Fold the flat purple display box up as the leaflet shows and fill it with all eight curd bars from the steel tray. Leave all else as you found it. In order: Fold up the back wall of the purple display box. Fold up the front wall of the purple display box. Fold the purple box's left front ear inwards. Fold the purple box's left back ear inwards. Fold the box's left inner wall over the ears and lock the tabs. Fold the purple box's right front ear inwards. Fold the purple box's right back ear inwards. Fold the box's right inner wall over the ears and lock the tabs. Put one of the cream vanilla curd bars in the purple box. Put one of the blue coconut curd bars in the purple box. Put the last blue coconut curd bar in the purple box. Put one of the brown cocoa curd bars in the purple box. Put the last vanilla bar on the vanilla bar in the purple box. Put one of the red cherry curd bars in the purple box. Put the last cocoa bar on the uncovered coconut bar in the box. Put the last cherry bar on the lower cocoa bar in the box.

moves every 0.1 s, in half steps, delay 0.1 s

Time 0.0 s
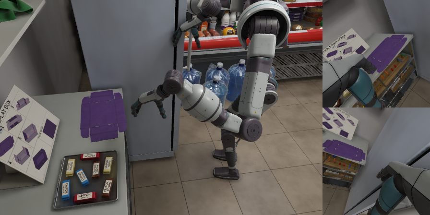C540 R540662585500600500402500521119t521486652i530630654m506630655e541622691 L487703476500600500598500479119t521513652i530370654m506370654e604711456

hold
R500490500e504474502 L498488499e506480481
R500472500501500503500e517430507 L496468500501500503500e515444454
R501454498500500504500e532396512 L496448498500500504500e521416442
R504456500e544400515 L503454499e524410445
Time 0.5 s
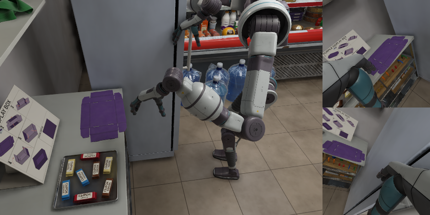C540 R540658586498600501402498520119t521486652i530630654m506630655e542616691 L486698476499600500598501479119t521513652i530370654m506370654e605706452

R504476502499500497500e539432515 L506478501501500498500e524422449
R499498502498500495500e524470510 L504504502500500496500e522442455
R495510502 L502516501e515470471
L498510499
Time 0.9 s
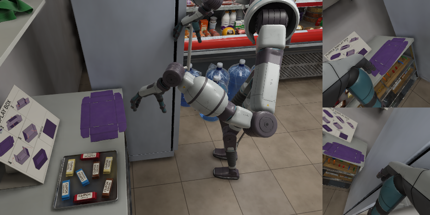C540 R541654585500600500402500521119t521486652i530630654m506630655e550601693 L488695476501600500598499479119t521513652i530370654m506370654e609689441

hold
hold
hold
B499501500
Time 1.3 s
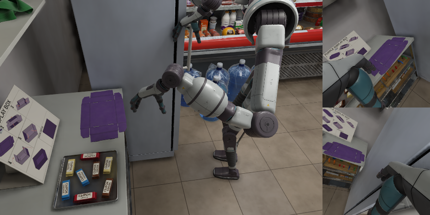C540 R540654586500600500402500521119t521486652i530630654m506630655e549601694 L487695476500600500598500479119t521513652i530370654m506370654e610688440

B498504500
B496508500
B494512500
B492515500
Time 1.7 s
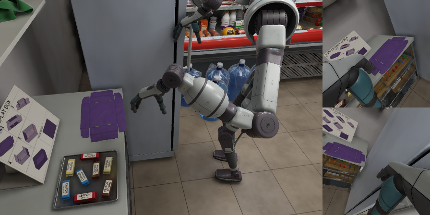C540 R540654584500600500402500521119t521486652i530630654m506630655e550601692 L488695474500600500598500479119t521513652i530370654m506370654e611688438

B490518500
B489521500
B488524500
B486527500
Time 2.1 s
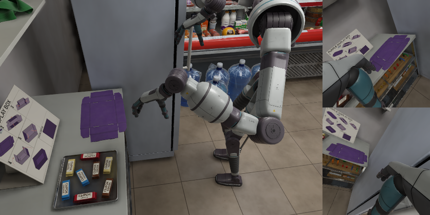C540 R543654575500600500402500521119t521486652i530630654m506630655e552601684 L491695465500600500598500479119t521513652i530370654m506370654e613688430

B484529500
B483531501
B482534501
B481536500
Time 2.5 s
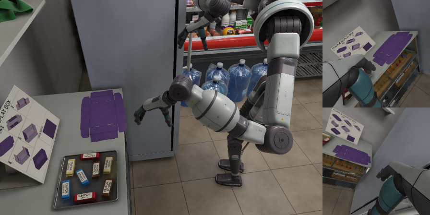C540 R547654561500600500402500520119t521486652i530630654m506630655e556601672 L495695451500600500598500479119t521513652i530370654m506370654e617688417

B481537500
B480538500
B479540500
B479541500
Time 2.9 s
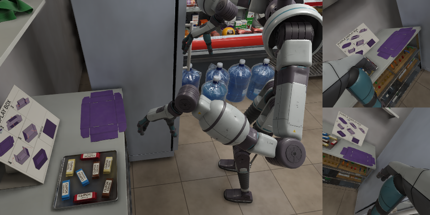C540 R552654544500600500402500520119t521486652i530630654m506630655e560601655 L499695434500600500598500479119t521513652i530370654m506370654e622688401

B479541501
B478541501
B478541500
B479541500
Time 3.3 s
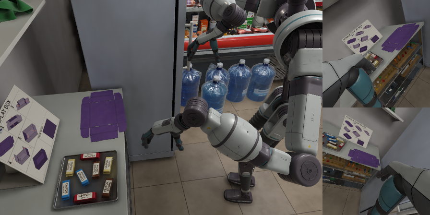C540 R557654525500600500402500520119t521486652i530630654m506630655e566601636 L505695415500600500598500479119t521513652i530370654m506370654e627688382

B479540500
B479539500
B480537500
B481536500
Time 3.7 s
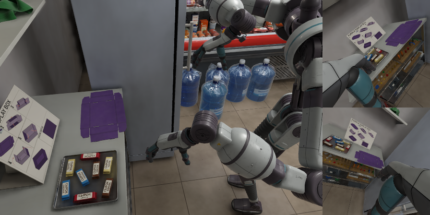C540 R562654507500600500402500520119t521486652i530630654m506630655e571601618 L510695397500600500598500479119t521513652i530370654m506370654e632688364

B482534501
B483532500
B485529500
B486527500
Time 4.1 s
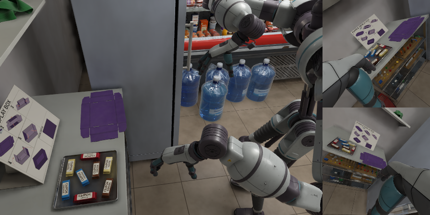C540 R567654492500600500402500520119t521486652i530630654m506630655e575601602 L515695382500600500598500479119t521513652i530370654m506370654e637688348

B487525501
B488522500
R500500500 B490518500
B492515500
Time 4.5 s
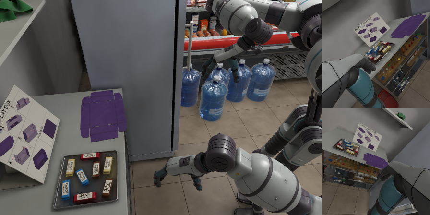C540 R570654481500600500402500520119t521486652i530630654m506630655e578601591 L518695371500600500598500479119t521513652i530370654m506370654e640688337

B494512500
B496509500
B498505500
hold
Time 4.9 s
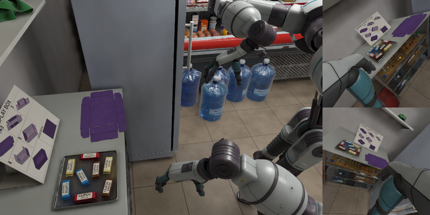C540 R571654476499600500402500520119t521486652i530630654m506630655e580601585 L519695366500600500598500479119t521513652i530370654m506370654e642688331

hold
Rt509501501i500497501m500497500
Rt514503501i501501500m500485502
Rt515515503i501486504m499485501
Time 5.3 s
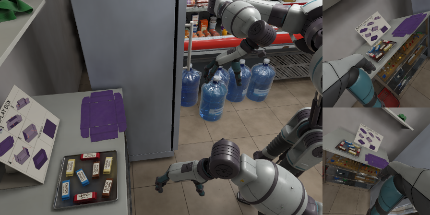C540 R571654477500600500402500520119t526487652i530628654m506628655e580601585 L519695367500600500598500479119t521513652i530370654m506370654e642688331

Rt513526504i502485504m498489502
Rt509529503i502485504m499486500
Rt507529500i501485502m501486499
Rt506529498i500485502m501486499
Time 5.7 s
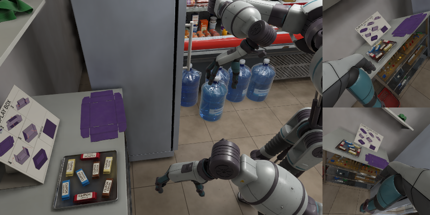C540 R571654476500600500402500520076t542514656i532612658m504609656e580601585 L519695366500600500598500479119t521513652i530370654m506370654e642688331

Rt506529495i499485501m501486498
Rt505528493i499485500m501486497
Rt504527490i499485499m501486496
Rt502526488i499485499m501487496
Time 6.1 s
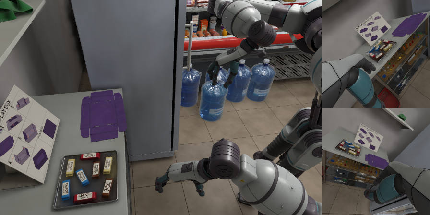C540 R571654476500600500402500520022t549549651i531593659m506591653e580601585 L519695366500600500598500479119t521513652i530370654m506370654e642688331

Rt501525486i499485498m500487495
Rt499523485i499488498m500488495
Rt498522483i500494499m500488494
R501504498499500497500t497520482i500496499m500488494
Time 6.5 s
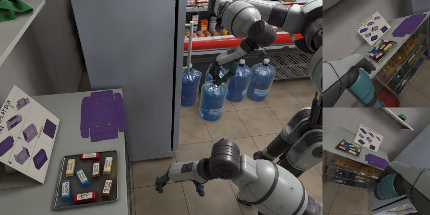C540 R571654476500600500402500520000t550579635i530576657m506575647e580601585 L519695366500600500598500479119t521513652i530370654m506370654e642688331

R504506495496502494500t497519481m500489493
R505510493493504491500t497515486i500497499m501489493
R508512491490504487500t498512489i500496498m501490492
R511514490489506484500t498510491i500494498m500490492
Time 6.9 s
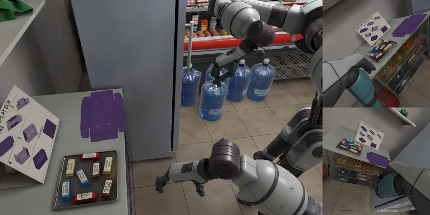C540 R572655475504600497403505522000t550591625i530578657m507561639e580603585 L519695366500600500598500479119t521513652i530370654m506370654e642688331

R513516486486506481500t499507491i500493498m499491492e505522509
R514518482484508478500t508501491m498491491e506526511
R517516481481510474500t512499495i500498499m500492491e508532512
R520516478480512472500t512498497m501492490e510540513
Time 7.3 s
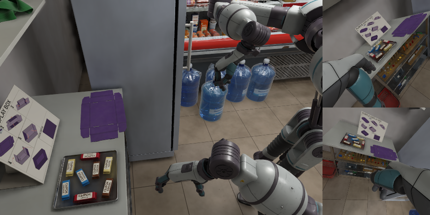C540 R576659471518597486406521525000t555600613i530570655m506549628e581608587 L519695366500600500598500479119t521513652i530370654m506370654e642688331

R521516476477514468500t506499499m501493491e511544514
R521512472474516465500t504499499m501493490e513548515
R522508470472516459500t504500499m501495491e514554517
R522500468470518459500t503500499m501497493e517554516
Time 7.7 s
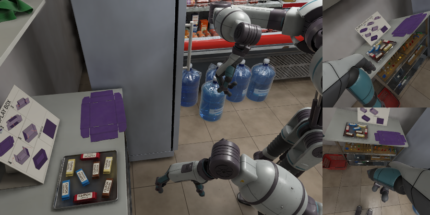C540 R581661465538587467417547529000t564598611i530570654m507540615e583617589 L519695366500600500598500479119t521513652i530370654m506370654e642688331

R521496468469522456500t500502496m500499495e521556518
R517490466469524452500t499502495m500500495e525560517
R512480468466528448500t503502494m500501496e529564519
R505472467465530445500t499501497m500501496e532566521
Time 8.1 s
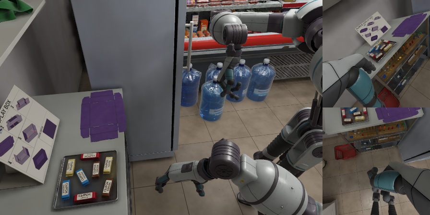C540 R586659457555561443442577526000t565600607i530570654m508538608e587628592 L519695366500600500598500479119t521513652i530370654m506370654e642688331

R497466472462532442500t497501499m500501496e535570520
R484456476461534439500t497501499m500501496e539568521
R472454484462536438500t497501499m500501496e543570521
R460448491461538435500m500502496e547570518
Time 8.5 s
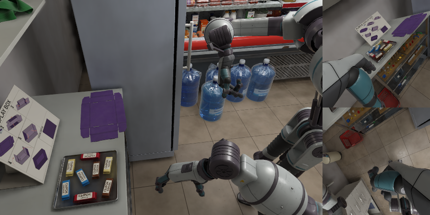C540 R585649450555519419483598512000t564601605i530570654m508540603e594642596 L519695366500600500598500479119t521513652i530370654m506370654e642688331

R445444502460540430500t499501498m500502496e553568519
R428446515459540428500t499500498m500502496e556570518
R411448529458542425500t498500499m500502496e558568517
R395460546459542423500t497500500e563568516
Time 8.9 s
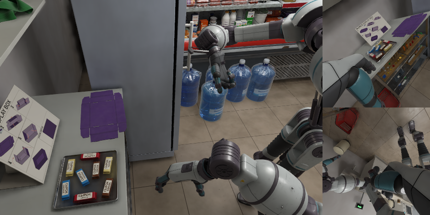C540 R571635451528473408531594482000t562602603i530570654m508542597e603655599 L519695366500600500598500479119t521513652i530370654m506370654e642688331

R383470563458542421500t497500499e567566516
R373482582458544421500t497500499e572562516
R365502600457544418500t497500499e574560515
R363520619457542418500t497500499e576558516
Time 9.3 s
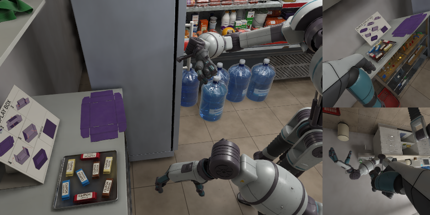C540 R544628465477446419563555445000t559602602i530570654m508543595e616667603 L519695366500600500598500479119t521513652i530370654m506370654e642688331

R362542636456542415500e578554512
R367564651452544414500t498500500e580550513
R377574652451542411500t498500500
R398576630450536409500t498500500
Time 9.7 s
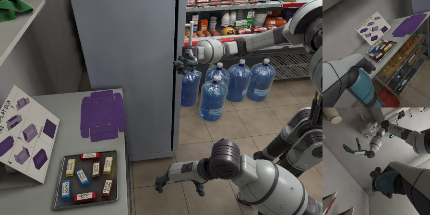C540 R514638495426456450558495419000t556602602i530570654m508543595e631677606 L519695366500600500598500479119t521513652i530370654m506370654e642688331

R423556587451526411500t498500500e538518503
R450542539453518416500t498500500e518506504
R469534506457512423500t498500500e506500502
R485540489459508423500t498500500
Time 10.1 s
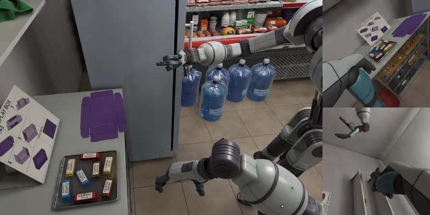C540 R498651512404498472524441423000t553601602i530570654m508543595e639680608 L519695366500600500598500479119t521513652i530370654m506370654e642688331

R494540484461506424500t498500500
R502546486465506426500t498500500
R504550491469508432500t498500500
R500552504475510437500t498500500
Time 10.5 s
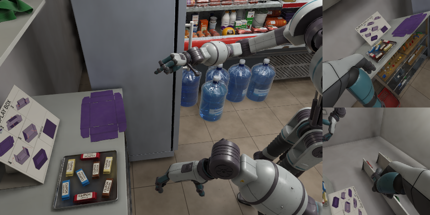C540 R497662510413540471482420442000t552601603i530570654m508543595e638680608 L519695366500600500598500479119t521513652i530370654m506370654e642688331

R494552519481514444500t498500500e498510490
R487548534485518450500t498500500e500520485
R489554541488518453500t498500500e502526479
R492548544491518457500t498500500e502524481
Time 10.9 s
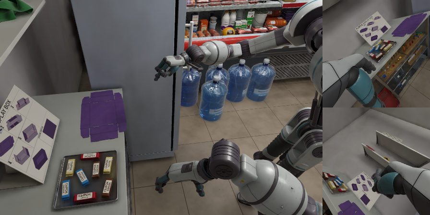C540 R496675514432567471446427458000t551601603i529570654m508543595e638681607 L519695366500600500598500479119t521513652i530370654m506370654e642688331

R498546545492518457500e502522479
R506548542493516460500t498500500e504522480
R510542537493514462500e504520482
R514544532492512464500e504520482
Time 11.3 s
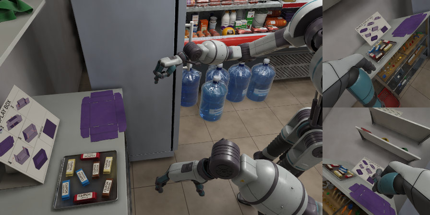C540 R497685524451583472423444469000t550601604i529570654m508543595e639686603 L519695366500600500598500479119t521513652i530370654m506370654e642688331

R517538527493510466500e503518484
R520534524494508469500t498500499e502516486
R522530520493508471500e501514487
R522526519494506473500e503512488
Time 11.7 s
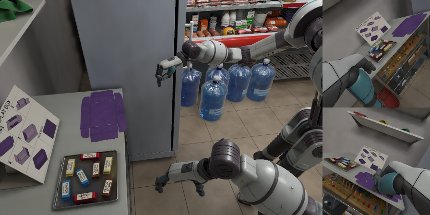C540 R502693529470590470410463478000t550601603i529570654m508543595e640689600 L519695366500600500598500479119t521513652i530370654m506370654e642688331

R521522516495504476500e500510489
R520520513496504479500e502508490
R519520511495504481500e501508492
R517510507496502485500e501506494
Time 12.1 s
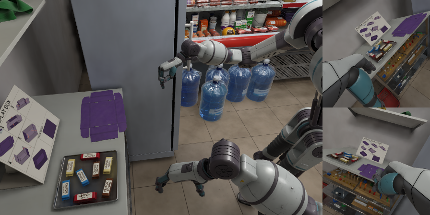C540 R507699532484593467404477483000t550600603i529570654m508543595e640692597 L519695366500600500598500479119t521513652i530370654m506370654e642688331

R515512506497500488500e500506496
R510508507498500490500e500504496
R507504503499500493500e499502497
R504502502500500496500
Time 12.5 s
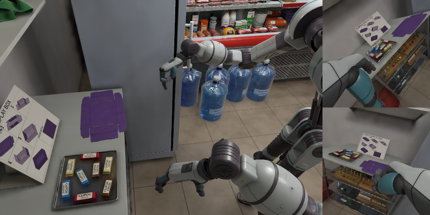C540 R510700533491593464403485484000t550600603i529570654m508543595e641693596 L519695366500600500598500479119t521513652i530370654m506370654e642688331

hold
hold
hold
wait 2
Re500520474
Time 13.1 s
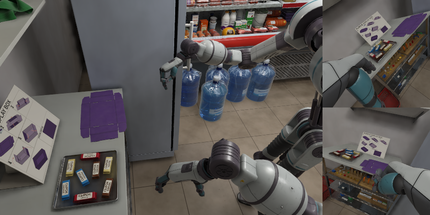C540 R511701533493593464402486484000t550600603i529570654m508543595e641693596 L519695366500600500598500479119t521513652i530370654m506370654e642688331

Re500540450
Re499548436
Re496546435
Re495542432
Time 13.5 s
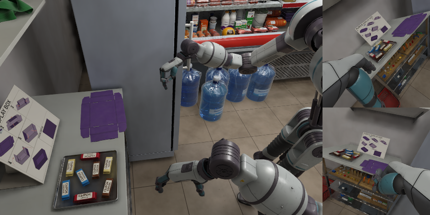C540 R511701533493593464402486484000t550600603i529570654m508543595e641700588 L519695366500600500598500479119t521513652i530370654m506370654e642688331

Re493538431
Re492534429
Re488532427
Re487530425
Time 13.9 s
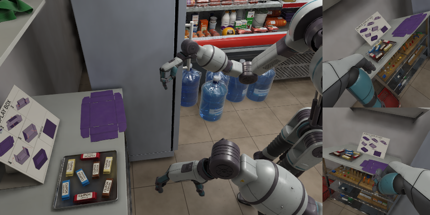C540 R511701533493593464402486484000t550600603i529570654m508543595e639708574 L519695366500600500598500479119t521513652i530370654m506370654e642688331

R501500498e485526424
Re489518441
hold
hold
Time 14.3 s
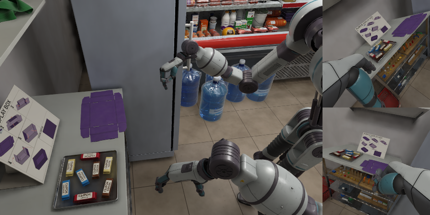C540 R511701533492593464402486484000t550600603i529570654m508543595e637713559 L519695366500600500598500479119t521513652i530370654m506370654e642688331

hold
hold
hold
hold
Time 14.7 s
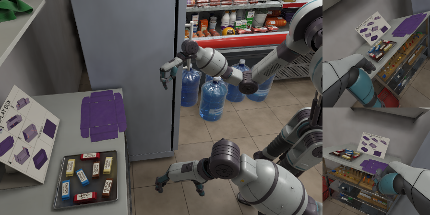C540 R511701533493593464402486484000t550600603i529570654m508543595e637713558 L519695366500600500598500479119t521513652i530370654m506370654e642688331

Li498500500m500512500
Li495500500m500542491
Li493500499m501567464
Li494500499m502559446
Lm501532454
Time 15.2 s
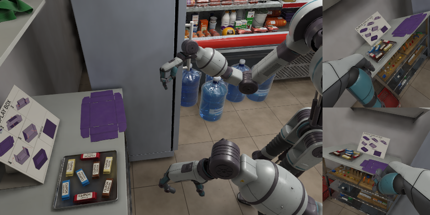C540 R511701533493593464402486484000t550600603i529570654m508543595e636713559 L519695366500600500598500479094t521514652i524371653m508427633e642688331

Lm500507476
Lm501502489
hold
hold
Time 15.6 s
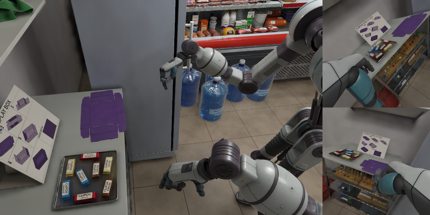C540 R511701533493593464402486484000t550600603i529570654m508543595e636713559 L519695366500600500598500479086t521514652i522371653m508445595e642688331

B502501500
B510504501
B522509502
B534514503
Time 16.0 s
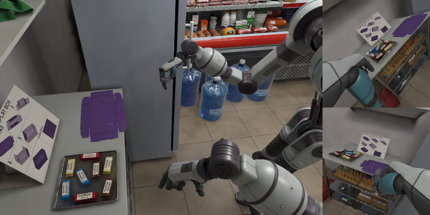C540 R509700533492593464402485483000t550600603i529570654m508543595e635713558 L518694366500600500598500480085t521514652i522371653m508446593e641688331

B544517504
B552520505
B558523506
B561525506
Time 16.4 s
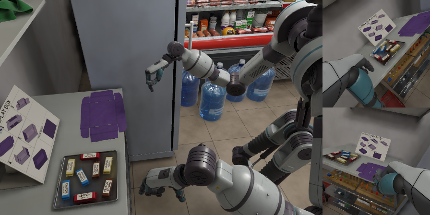C540 R487701527493593464403486482000t550600603i529570654m508543595e616713555 L498695360500600500598500481085t521514652i522371653m508446593e625688327

B563525506
B562525506
B559523506
B553521505
